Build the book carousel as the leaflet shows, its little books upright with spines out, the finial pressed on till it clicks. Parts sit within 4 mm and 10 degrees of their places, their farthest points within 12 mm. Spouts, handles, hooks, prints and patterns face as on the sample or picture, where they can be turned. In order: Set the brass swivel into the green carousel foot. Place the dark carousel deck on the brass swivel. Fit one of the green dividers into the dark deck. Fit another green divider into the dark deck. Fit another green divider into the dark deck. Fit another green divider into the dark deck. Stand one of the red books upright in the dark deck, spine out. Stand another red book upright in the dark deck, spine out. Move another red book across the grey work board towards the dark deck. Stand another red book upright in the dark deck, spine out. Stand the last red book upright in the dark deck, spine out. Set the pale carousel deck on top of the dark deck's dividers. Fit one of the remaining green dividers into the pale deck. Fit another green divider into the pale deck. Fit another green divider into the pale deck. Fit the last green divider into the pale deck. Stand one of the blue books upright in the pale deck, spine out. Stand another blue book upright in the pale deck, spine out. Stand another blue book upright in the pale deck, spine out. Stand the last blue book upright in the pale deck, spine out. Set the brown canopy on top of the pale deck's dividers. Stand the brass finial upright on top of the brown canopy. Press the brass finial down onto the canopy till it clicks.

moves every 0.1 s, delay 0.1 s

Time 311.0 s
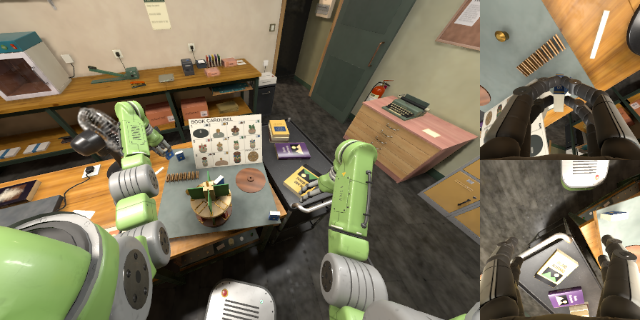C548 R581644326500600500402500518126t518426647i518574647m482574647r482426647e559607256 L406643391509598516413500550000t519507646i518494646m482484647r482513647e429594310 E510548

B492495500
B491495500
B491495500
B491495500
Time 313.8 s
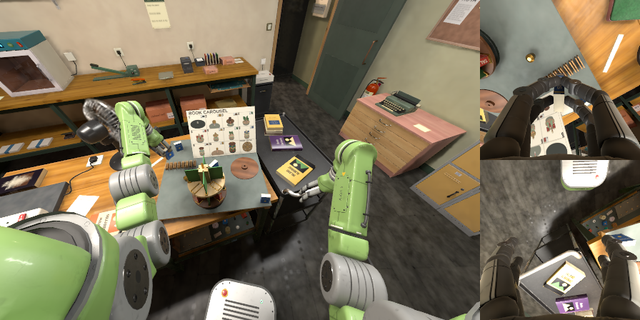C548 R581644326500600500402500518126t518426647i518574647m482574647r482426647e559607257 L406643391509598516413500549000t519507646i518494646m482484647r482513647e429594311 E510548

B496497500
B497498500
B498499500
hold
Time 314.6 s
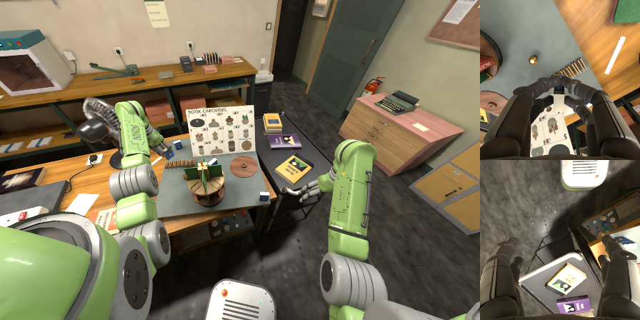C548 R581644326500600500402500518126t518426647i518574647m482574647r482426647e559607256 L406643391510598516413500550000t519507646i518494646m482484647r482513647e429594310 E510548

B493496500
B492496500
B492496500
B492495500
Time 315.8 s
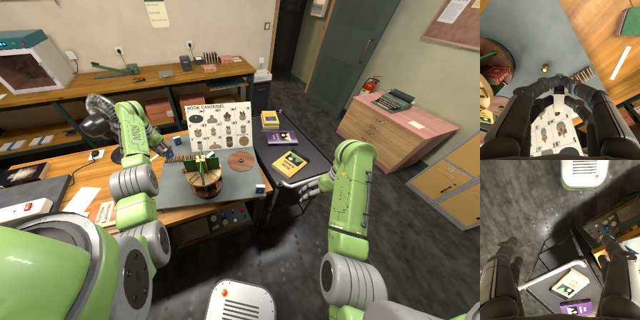C548 R581644326500600500402500518126t518426647i518574647m482574647r482426647e559607257 L406643392509598516413500549000t519507646i518494646m482484647r482513647e429594311 E510548

B496498500
B498499500
hold
B499499500
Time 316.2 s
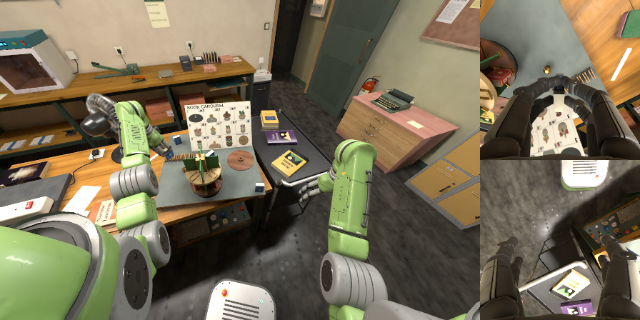C548 R581644326500600500402500518126t518426647i518574647m482574647r482426647e559607257 L406643392509598516413500549000t519507646i518494646m482484647r482513647e429594311 E510548

B498499500
B497498500
B496498500
B494497500
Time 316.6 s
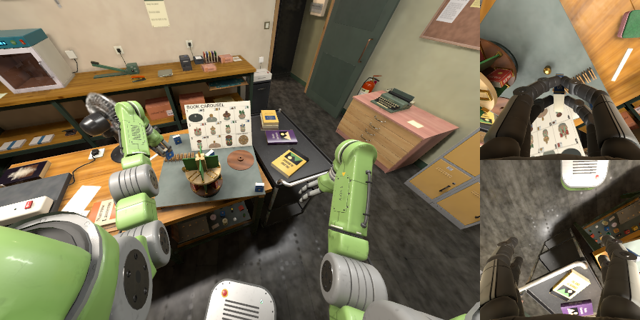C548 R581644326500600500402500518126t518426647i518574647m482574647r482426647e559607256 L406643391510598516413500550000t519507646i518494646m482484647r482513647e429594310 E510548

B493496500
B492495500
B492495500
B491495500
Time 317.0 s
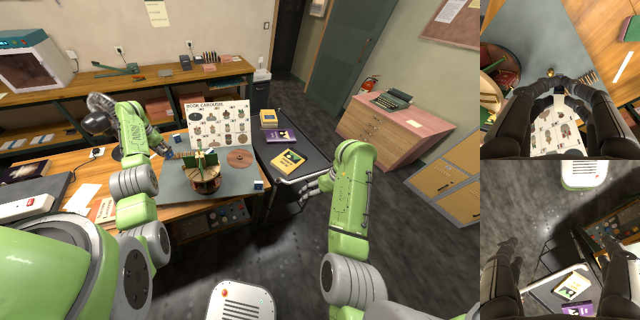C548 R581644326500600500402500518126t518426647i518574647m482574647r482426647e559607256 L406643391510598516413500549000t519507646i518494646m482484647r482513647e429594310 E510548

B491495500
B491495500
B491495500
B491495500
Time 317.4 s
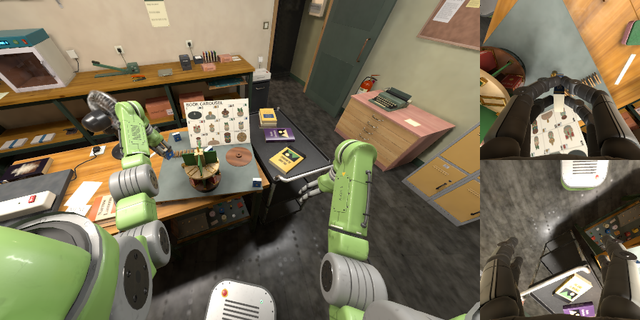C548 R581644326500600500402500518126t518426647i518574647m482574647r482426647e559607256 L406643391509598516413500550000t519507646i518494646m482484647r482513647e429594310 E510548

B492496500
B494496500
B495497500
B496497500
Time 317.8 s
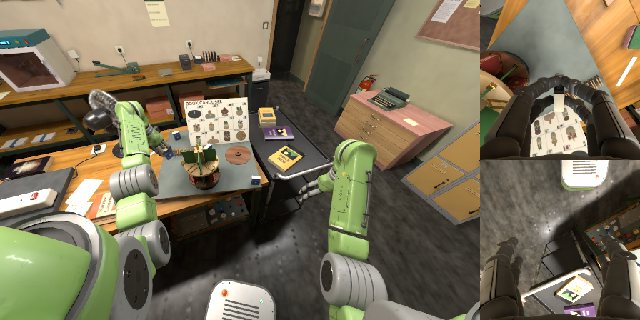C548 R581644326500600500402500518126t518426647i518574647m482574647r482426647e559607257 L406643392509598516413500549000t519507646i518494646m482484647r482513647e429594311 E510548

B497498499
hold
B499500500
B498500501
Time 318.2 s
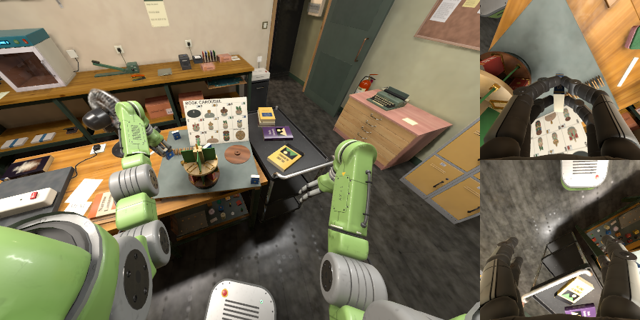C548 R581644326500600500402500518126t518426647i518574647m482574647r482426647e559607257 L406643391509598516413500550000t519507646i518494646m482484647r482513647e429594311 E510548

B497499500
B496497500
B495497500
B493496500
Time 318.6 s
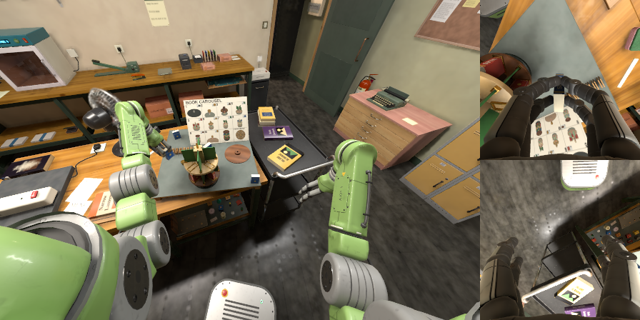C548 R581644326500600500402500518126t518426647i518574647m482574647r482426647e560607256 L406643391510598516413500550000t519507646i518494646m482484647r482513647e430594310 E510548

B492496500
B492495500
B492495500
B491495500
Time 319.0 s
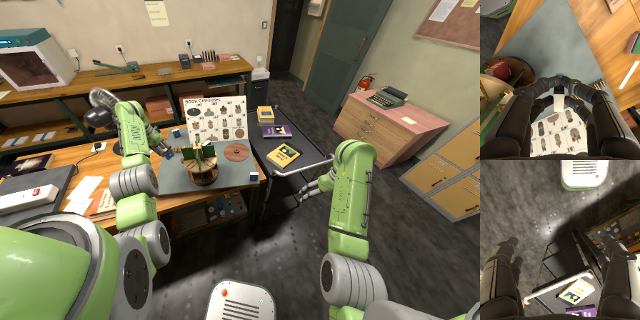C548 R581644326500600500402500518126t518426647i518574647m482574647r482426647e559607257 L406643391510598516413500550000t519507646i518494646m482484647r482513647e429594311 E510548

B491495500
B491495500
B492495500
B492496500
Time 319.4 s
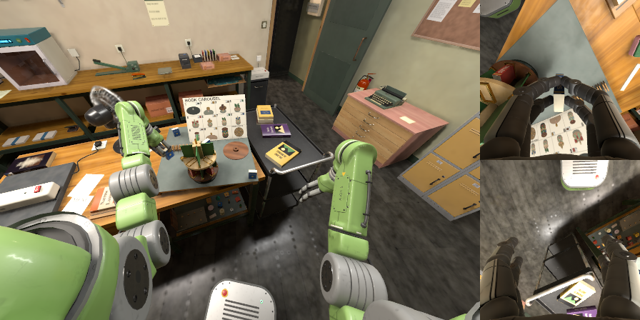C548 R581644326500600500402500518126t518426647i518574647m482574647r482426647e559607256 L406643391510598516413500550000t519507646i518494646m482484647r482513647e429594310 E510548

B493496500
B494497500
B496497500
B497498500
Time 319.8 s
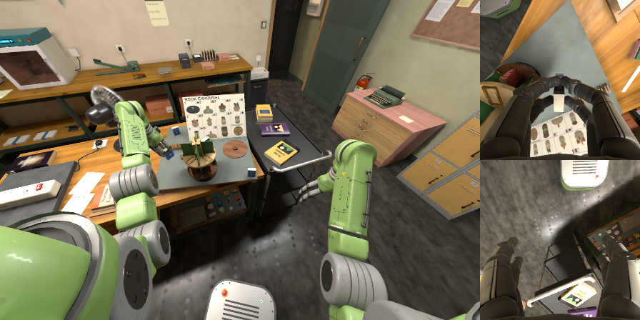C548 R581644326500600500402500518126t518426647i518574647m482574647r482426647e559607257 L406643392509598516413500549000t519507646i518494646m482484647r482513647e429594311 E510548

hold
B499500500
B499499500
hold
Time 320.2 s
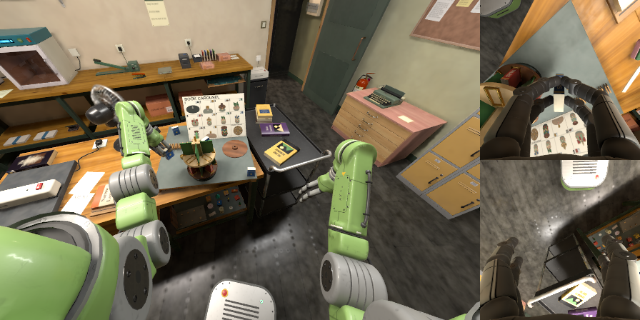C548 R581644326500600500402500518126t518426647i518574647m482574647r482426647e559607257 L406643391509598516413500550000t519507646i518494646m482484647r482513647e429594311 E510548

hold
hold
hold
hold
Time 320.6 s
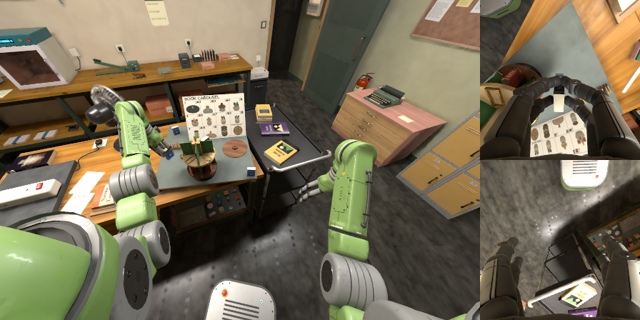C548 R581644326500600500402500518126t518426647i518574647m482574647r482426647e559607257 L406643391509598516413500550000t519507646i518494646m482484647r482513647e429594311 E510548

L501489498501500500500
L502477497503500501500
L506463494509498503500
L511455491514495504500
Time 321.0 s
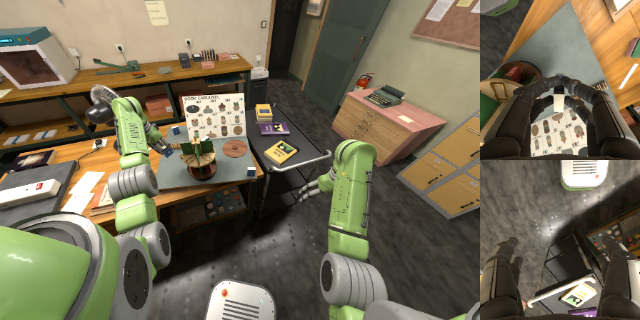C548 R581644326500600500402500518126t518426647i518574647m482574647r482426647e559607256 L407634391507597522413496548000t519507646i518494646m482484647r482513647e431594307 E510548

L518452487520489504500
L525454483522482502500
L532459479521478498500
L538464479518477494500
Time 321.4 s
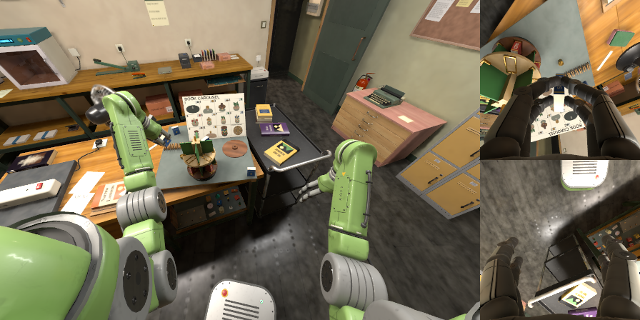C548 R581644326500600500402500518126t518426647i518574647m482574647r482426647e559607257 L416615386496586551404482523000t519507646i518494646m482484647r482513647e439604293 E510548

L543473480511476489500
L546480482506475485500
L549489485503474484500
L552498487501474483500
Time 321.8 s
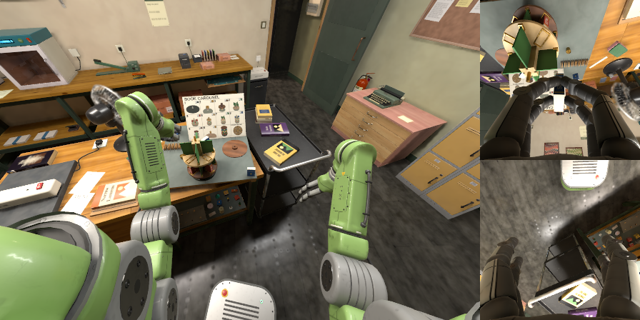C548 R581644326500600500402500518126t518426647i518574647m482574647r482426647e559607257 L434606378491580559401499486000t519507646i518494646m482484647r482513647e449608286 E510548

L553506491496474483500
L552513497489474484500
L548519504483475487500
L542524508480477491500
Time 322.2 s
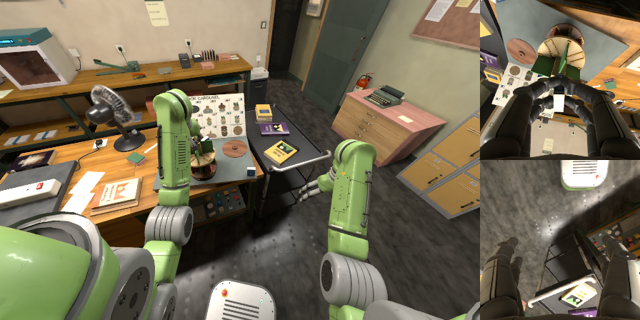C548 R581644326500600500402500518126t518426647i518574647m482574647r482426647e559607257 L456611377489590543416514448000t519507646i518494646m482484647r482513647e458604291 E510548

L530525511482481495500
L517524513485484497500e510478526
L505526513489486499500e505484523
L496526512492488500500
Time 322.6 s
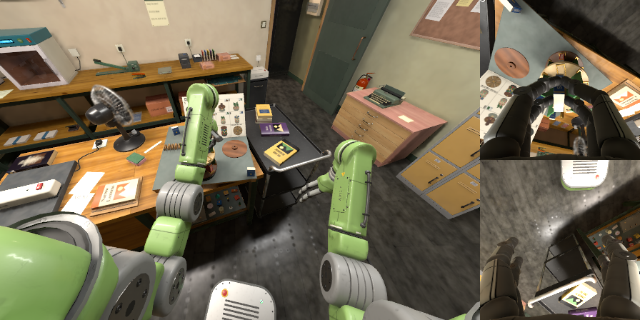C548 R581644326500600500402500518126t518426647i518574647m482574647r482426647e559608256 L465621380486597519431504428000t519507646i518494646m482484647r482513647e462597299 E510548

L494523507495491499500
L495517503498494499500
L498512500
L499508499
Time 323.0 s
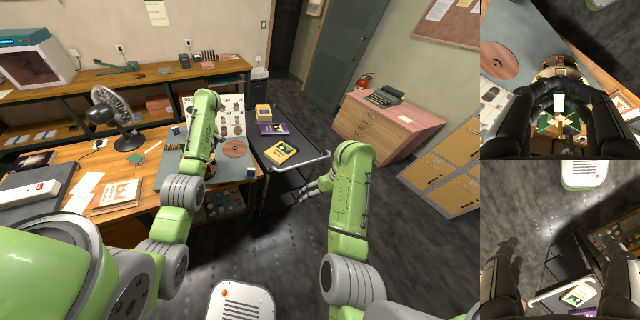C548 R581644326500600500402500518126t518426647i518574647m482574647r482426647e559608256 L463631384484598511440499420000t519507646i518494646m482484647r482513647e463597305 E510548

L500504498501500500500
hold
hold
hold
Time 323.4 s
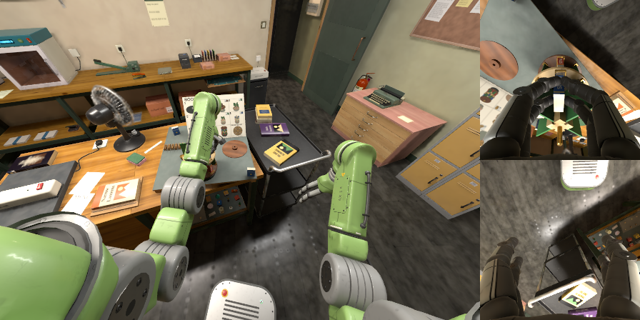C548 R581644326500600500402500518126t518426647i518574647m482574647r482426647e559608256 L463633384484598511441500420000t519507646i518494646m482484647r482513647e462599305 E510548

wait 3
L499497499
hold
L499498499
hold
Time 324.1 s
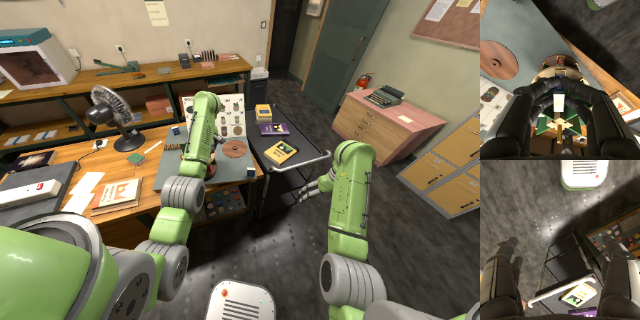C548 R581644326500600500402500518126t518426647i518574647m482574647r482426647e559608256 L463632384484598511441500420000t519507646i518494646m482484647r482513647e462599305 E510548

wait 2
L499500497
L498501496500500499500
L498503497
L499504498
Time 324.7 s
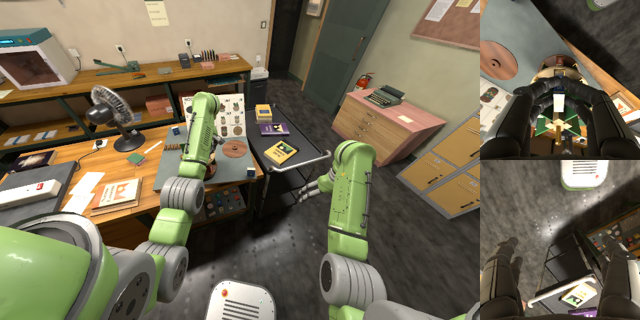C548 R581644326500600500402500518126t518426647i518574647m482574647r482426647e559608256 L462633383485598511441500420000t519507646i518494646m482484647r482513647e462599305 E510548

L500504499
L500503499
L500503499
L500504498
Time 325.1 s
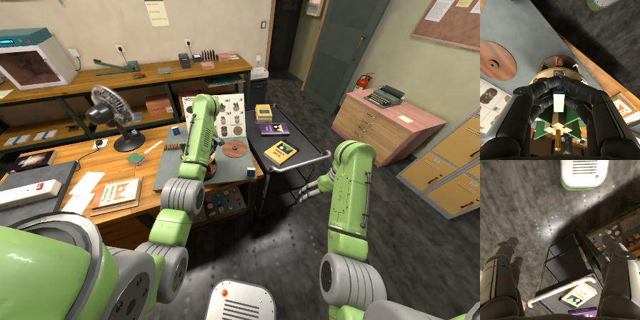C548 R581644326500600500402500518126t518426647i518574647m482574647r482426647e559608256 L462634383485598511440500420000t519507646i518494646m482484647r482513647e462600305 E510548

L500504498
L500503499
hold
hold
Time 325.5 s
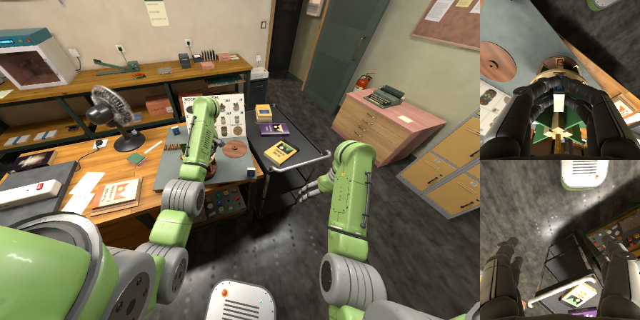C548 R581644326500600500402500518126t518426647i518574647m482574647r482426647e559608257 L463636383485598511441500420000t519507646i518494646m482484647r482513647e462602305 E510548

hold
Lt500499500m500505498r500495498
Lt500504500i500497500m500502499r500499499
Lt500511501i500489501m500497500r500505500
Lt500514501i500485501m500494500r500508500
Lm500494500r500508500
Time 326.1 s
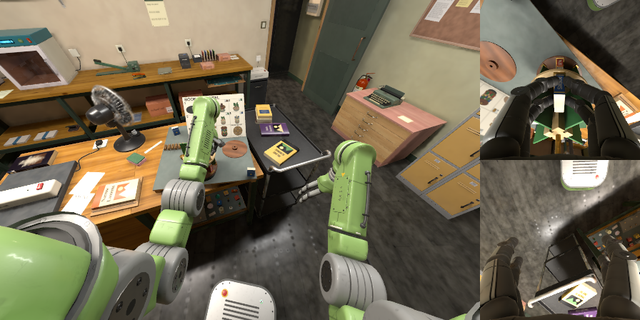C548 R581645326500600500402500518126t518426647i518574647m482574647r482426647e559608257 L463636383485598511441500420010t519514646i518489646m482483646r482516646e462602305 E510548

Lt500505500i500492500
Lr500502500
hold
hold
hold
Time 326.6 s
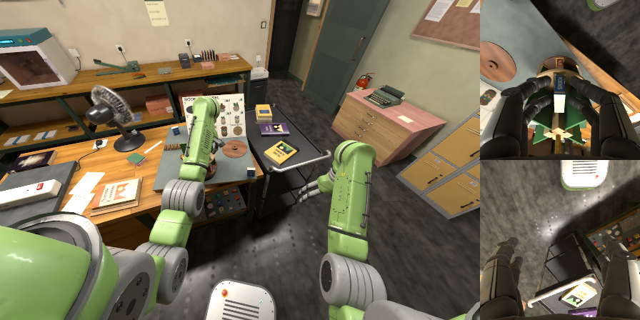C548 R581644326500600500402500518126t518426647i518574647m482574647r482426647e559608256 L463636383485598511441500420028t519522647i518478647m482478646r482522646e462602304 E510548

L500491498
L500483498
L500479499
L500482499500501500500
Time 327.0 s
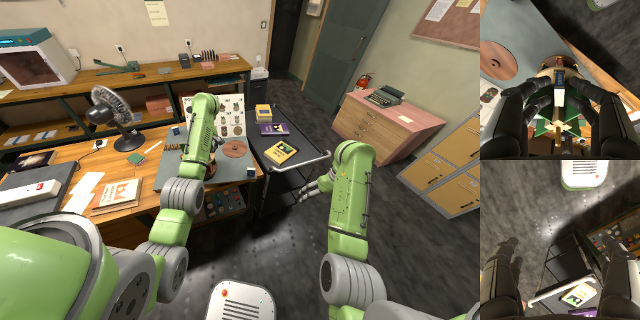C548 R581644326500600500402500518126t518426647i518574647m482574647r482426647e559608256 L463631383485598511440500420028t519522647i518478647m482478646r482522646e462598305 E510548

L504488498500505500500
L510494499500510500500
L520499499500518500500
L527501500500525500500
